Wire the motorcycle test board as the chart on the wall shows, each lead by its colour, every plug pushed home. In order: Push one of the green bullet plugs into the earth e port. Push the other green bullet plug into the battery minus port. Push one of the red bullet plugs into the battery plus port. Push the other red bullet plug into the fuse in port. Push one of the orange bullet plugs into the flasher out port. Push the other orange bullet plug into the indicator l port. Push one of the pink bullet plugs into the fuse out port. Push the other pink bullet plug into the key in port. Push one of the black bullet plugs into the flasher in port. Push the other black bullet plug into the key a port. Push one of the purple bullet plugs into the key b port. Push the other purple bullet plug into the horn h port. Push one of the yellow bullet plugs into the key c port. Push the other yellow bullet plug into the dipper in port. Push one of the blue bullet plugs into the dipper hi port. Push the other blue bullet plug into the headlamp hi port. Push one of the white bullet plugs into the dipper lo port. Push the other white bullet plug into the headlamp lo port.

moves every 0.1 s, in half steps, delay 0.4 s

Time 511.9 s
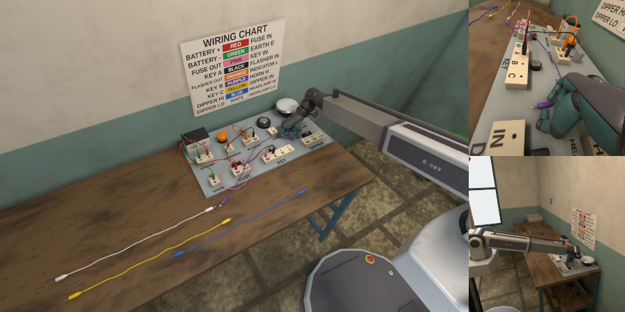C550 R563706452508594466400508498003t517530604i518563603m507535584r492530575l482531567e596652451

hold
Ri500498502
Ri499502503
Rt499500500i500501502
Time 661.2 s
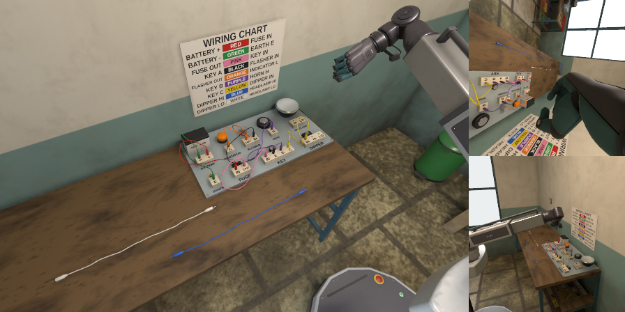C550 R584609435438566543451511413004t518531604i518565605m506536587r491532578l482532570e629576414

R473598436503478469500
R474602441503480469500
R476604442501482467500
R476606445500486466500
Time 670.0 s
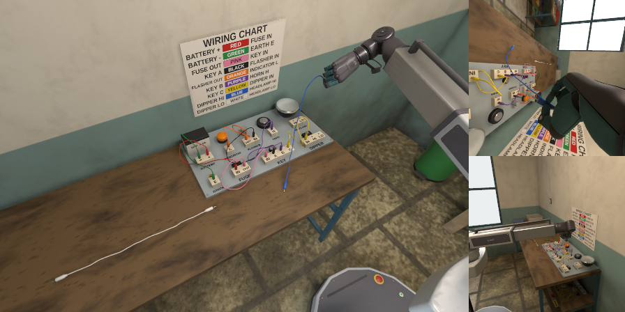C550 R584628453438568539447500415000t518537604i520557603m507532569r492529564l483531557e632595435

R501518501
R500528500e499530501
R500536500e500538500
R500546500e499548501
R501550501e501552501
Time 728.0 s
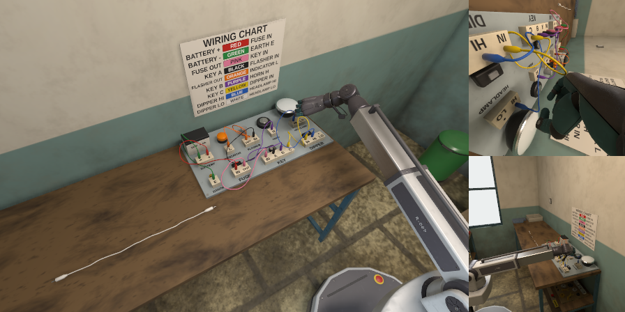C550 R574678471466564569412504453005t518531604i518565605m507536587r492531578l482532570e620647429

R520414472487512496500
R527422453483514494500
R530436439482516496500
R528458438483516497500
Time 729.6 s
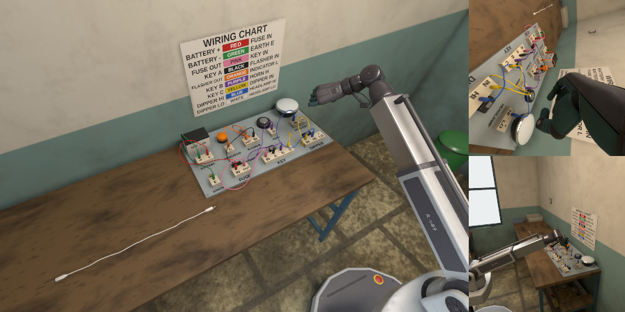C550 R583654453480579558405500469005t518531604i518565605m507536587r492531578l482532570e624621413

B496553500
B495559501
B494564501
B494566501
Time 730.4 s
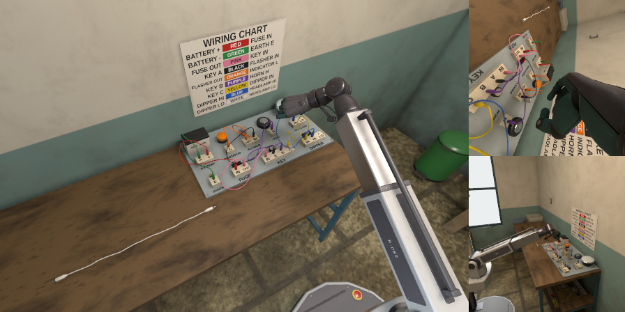C550 R546654433480579558405500468005t518531604i518565605m507536587r492531578l482532570e590621395

B495558501
B495554501
B496547500
B497539500
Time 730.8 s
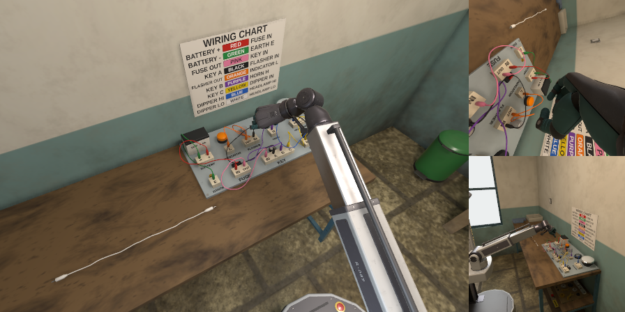C550 R521654419480579558405500468005t518531604i518565605m507536587r492531578l482532570e565621381

B497531500
B498522500
B499513500
hold
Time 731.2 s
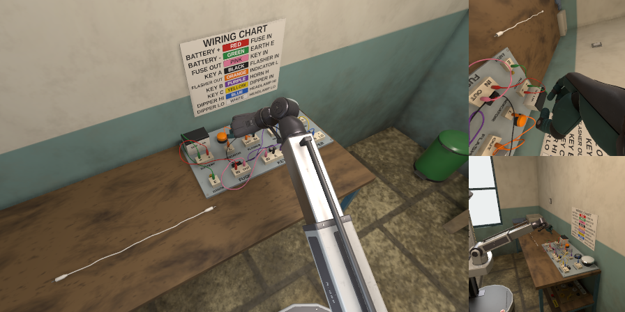C550 R503654409480579558405500468005t518531604i518565605m507536587r492531578l482532570e544621370

hold
hold
hold
R479500484494508497500
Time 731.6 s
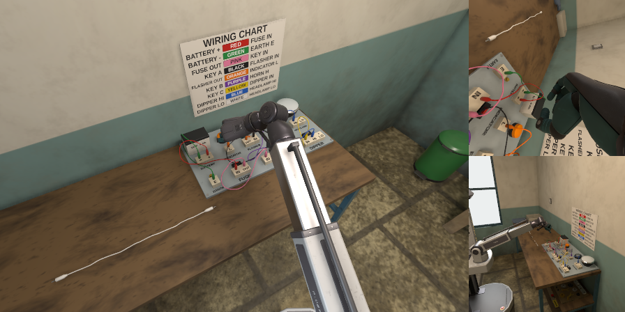C550 R494654404480579558405500468005t518531604i518565605m507536587r492531578l482532570e535621365

R455500466486518494500
R432500446480526492500
R418500435477532492500
R409500429476536493500
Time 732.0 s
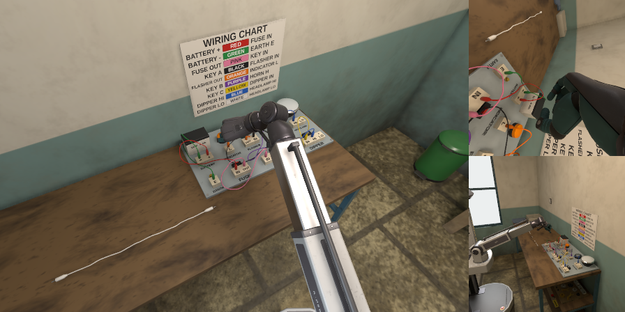C550 R494654404481579558405500469005t518531604i518565605m507536587r492531578l482532570e535621365

R407500429473538496500
R405500428472538497500
R408502428472536497500
R408508428472534500500
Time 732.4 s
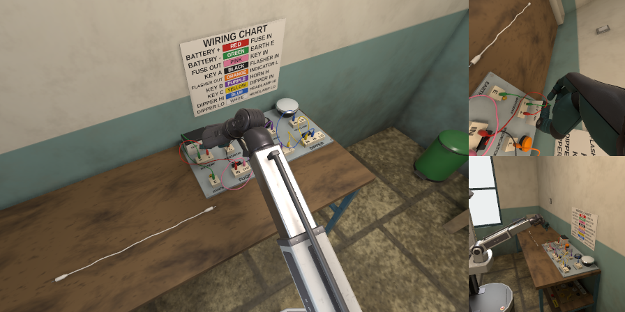C550 R479654391497588548401502489005t518531604i518565605m507536587r492531578l482532570e520619355

R408514428475534503500
R409518429476532504500
R412520429477530506500
R411524428477530506500
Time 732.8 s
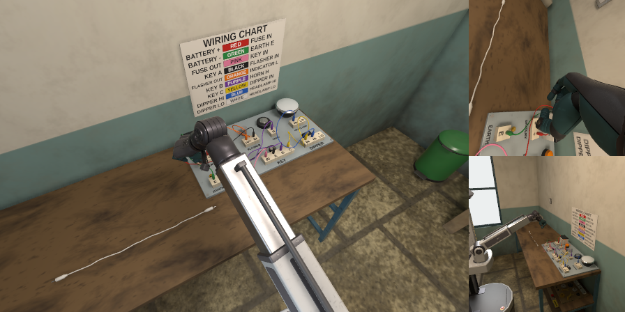C550 R459655375510595528401506516005t518531604i518565605m507536587r492531578l482532570e497615343

R411524428479528507500
R411526428480528509500
R412528429480528509500
R412530432482528510500
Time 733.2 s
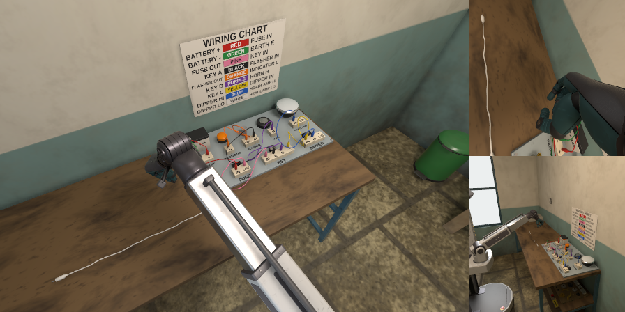C550 R439659359512599508408508537005t518531604i518565605m507536587r492531578l482532570e478617333

R412532432483526509500
R414536431484522510500
R414538431487522510500
R415540432487520510500
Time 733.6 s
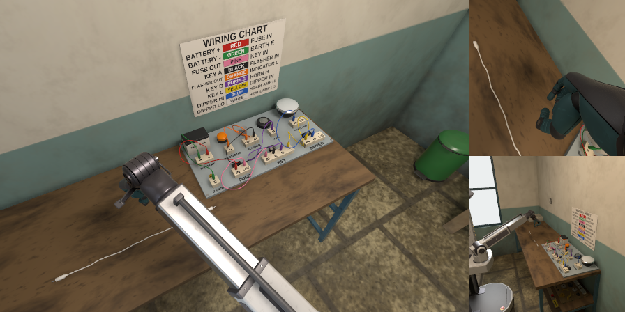C550 R419665343506599492417510555005t518531604i518565605m507536587r492531578l482532570e461621322

R414542431487520510500
R415540432487520510500
R415540432489520511500
R416544434489520511500
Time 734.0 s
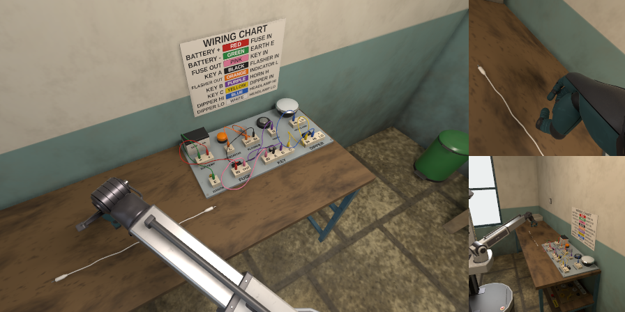C550 R400673327498598481427511567005t518531604i518565605m507536587r492531578l482532570e446628310

R419550434489522511500
R426560441489522511500
R439566451490522513500
R458564466492518511500
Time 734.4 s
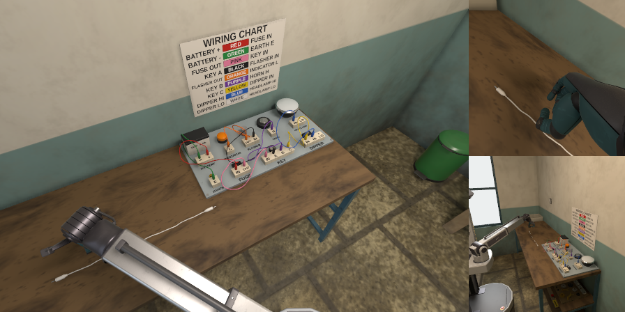C550 R380682312488596474437513577005t518531604i518565605m507536587r492531578l482532570e431637298

R476552482494514508500
R489532492497508506500
R497516497
R500506500
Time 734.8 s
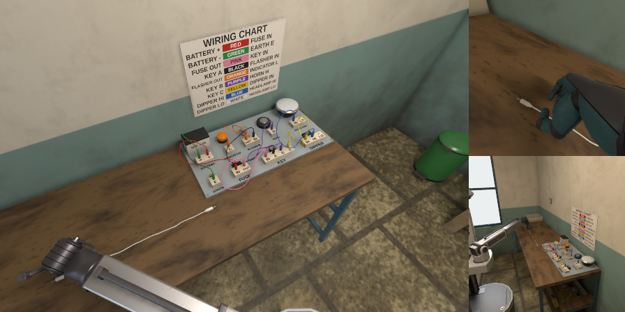C550 R365696300475592469449514585005t518531604i518565605m507536587r492531578l482532570e418649286

hold
hold
hold
hold
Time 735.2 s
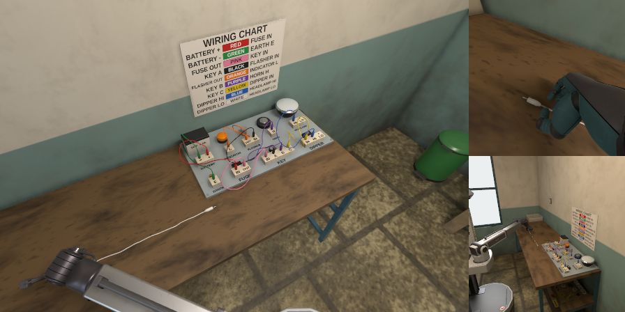C550 R362702298471591469453514587005t518531604i518565605m507536587r492531578l482532570e416657283

hold
R501498504
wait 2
R501498501
hold
R497500500
R480510494503502503500
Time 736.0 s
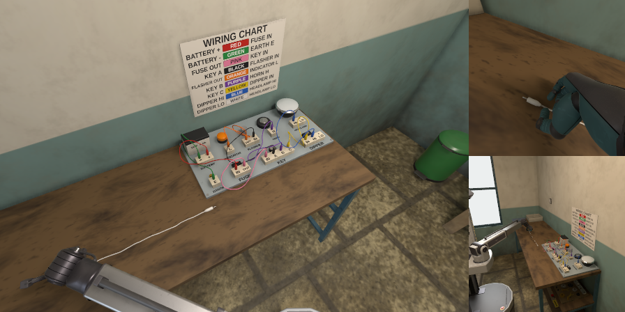C550 R362702298471591469453514587005t518531604i518565605m507536587r492531578l482532570e416657283

R466524489506502506500
R469534489507502504500
R480540494506502503500
R492532500
R499520501
R500516500i499501502
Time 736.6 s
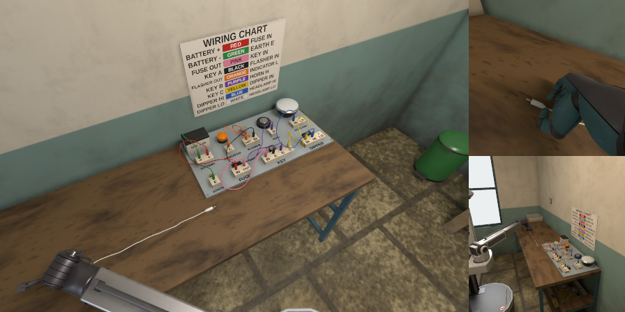C550 R358704297469591471453512588005t518531604i518565605m507536587r492531578l482532570e413660281

R501514499t500504500i500499502
Rt500505500i500498502
Ri500498502
Ri500498502
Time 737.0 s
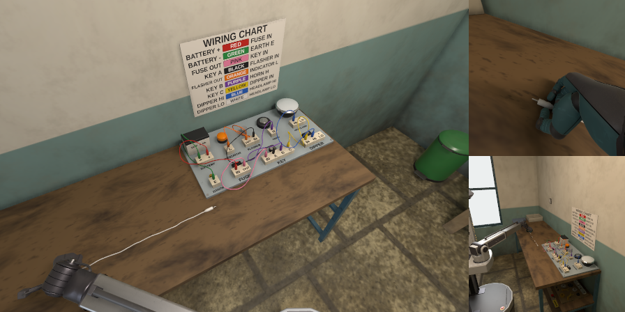C550 R355710296467591474454508588004t518531604i519563602m507536587r492531578l482532570e411665279

Rt499503501i500498502
Rt499503501i499502502
Rt499500500i499501501m500500499r500500499
Rt500502499i500498500m500498496r500499496l501499497
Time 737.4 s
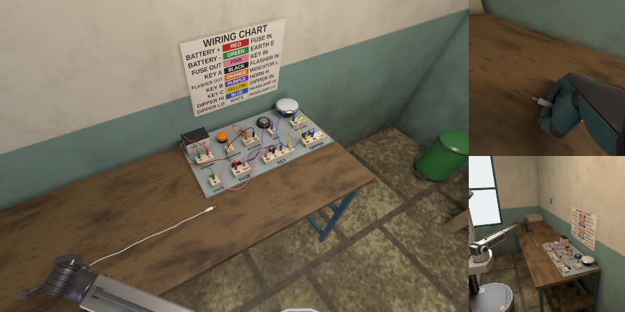C550 R355710296467591474454508588000t518534603i519560602m507536587r492531578l482532570e411666279

Rt500503499l502499496
Ri500497500m500498496r500499496
Rt499503499m500498496r500499496l502500496
Rm500498496r500499496l501499496
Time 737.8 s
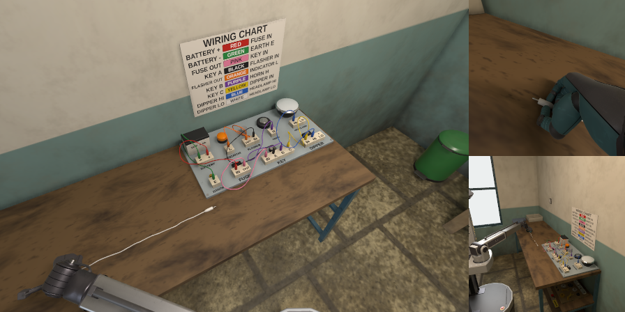C550 R355710296467591474454509588000t518535603i519559602m507536587r492531578l482532570e411666279

Rm500499496r500499496l501499496
R501510501t499505498i501494499m500499496r500499496l501499496
R501508501t499507496i501492497m500499496r500499496l501500497
R501504501t499508496m500499496r500499496l501500497
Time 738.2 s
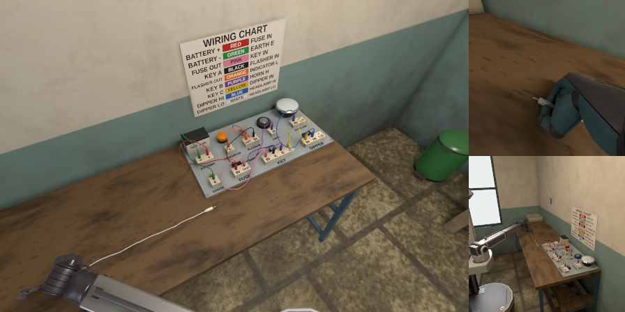C550 R355710296467591474454509588000t519537602i519558601m507534582r492530574l483531566e411666279

Rm500499496r500499496l500500498
R501502501i502492496m500500496r500500496l500500498
hold
R500500503
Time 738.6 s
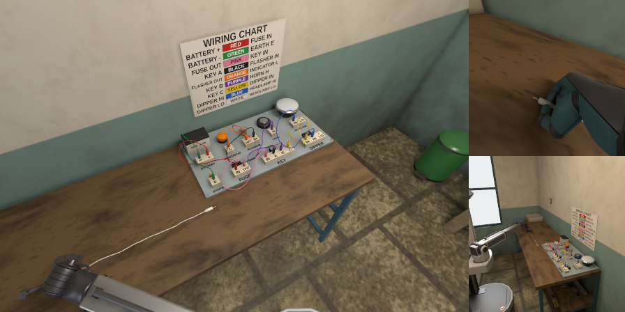C550 R355710296467591474454508588000t519537603i519558602m507533577r492529570l484530560e411666279

R500494503m500500498r500500497l500501500
R501480501
R501460501t501506496i500494497m500500498
R503438503t501503497i499497499l501500500
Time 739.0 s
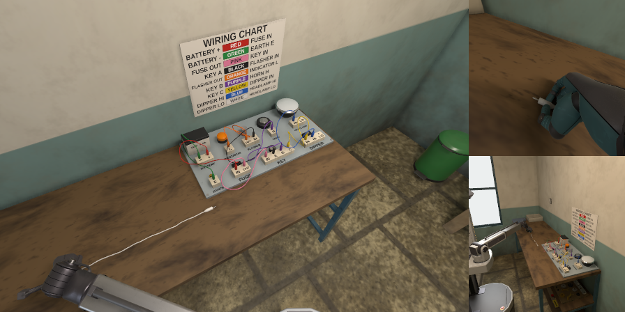C550 R355710296468591474454509588000t518537603i520558602m507532572r492528566l483530557e411665279

R507418507t501502498i499498500
R513406510i499497499
R520400514r499501499
R524400518
